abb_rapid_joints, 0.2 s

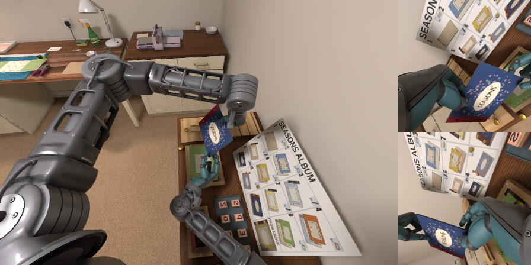R joints 45 -6 -102 85 -42 -83 -128, 434 234 128, 67 63 38, 70 -39 -59, 21, tips 15 29 124, 24 65 125, 6 65 125, -10 40 66. L joints 98 50 -96 105 72 -89 5, 533 274 220, -13 65 -75, -70 48 54, 0, tips 14 -43 124, 22 -54 126, 5 -54 125, -10 -43 56. Torso joints 437. Base. Head 48 55. Camera 209 54 687, 39 43 -82, 74 -67 0
T_ROB_R: MoveAbsJ [44.8,-6.2,-102.0,85.0,-42.4,-83.1,-127.8], vmax, fine, tool0;
T_ROB_R: g_MoveTo 20.9;
T_ROB_R: Set_thumb [14.6,29.2,124.1];
T_ROB_R: Set_index [24.0,65.0,125.1];
T_ROB_R: Set_middle [6.1,65.2,124.9];
T_ROB_R: Set_ring [-10.1,40.2,66.0];
T_ROB_L: MoveAbsJ [98.0,49.9,-96.3,105.2,72.1,-89.2,5.2], vmax, fine, tool0;
T_ROB_L: g_MoveTo 0.0;
T_ROB_L: Set_thumb [13.9,-42.5,124.0];
T_ROB_L: Set_index [21.7,-54.2,125.8];
T_ROB_L: Set_middle [4.9,-54.0,124.9];
T_ROB_L: Set_ring [-10.0,-43.2,55.8];
Set_torso [436.6];
Set_base [0.0,0.0,0.0];
Set_head [47.6,54.6];

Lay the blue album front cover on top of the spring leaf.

T_ROB_R: g_MoveTo 12.9;
T_ROB_R: Set_thumb [14.6,33.2,124.0];
T_ROB_R: Set_index [24.0,61.0,125.1];
T_ROB_R: Set_middle [6.1,61.2,124.9];
T_ROB_R: Set_ring [-10.1,40.2,66.1];
T_ROB_L: MoveAbsJ [98.1,49.8,-96.3,105.2,72.1,-89.3,5.2], vmax, fine, tool0;
T_ROB_L: Set_thumb [19.2,-77.5,104.0];
T_ROB_L: Set_index [19.2,-32.5,115.3];
T_ROB_L: Set_middle [5.0,-37.3,115.0];
T_ROB_L: Set_ring [-10.0,-43.3,55.8];
Set_base [0.1,0.0,0.0];
